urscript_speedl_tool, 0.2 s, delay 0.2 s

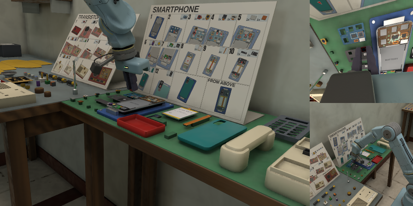R -64 171 770, 19 96 20, 72 0 -69, 11. Camera 222, 1 28 96, 100 -4 0

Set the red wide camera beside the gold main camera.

speedl(in_tool([-0.023, -0.188, 0.020, 0.00, 0.00, 0.00]), a=5)
rq_move(230)
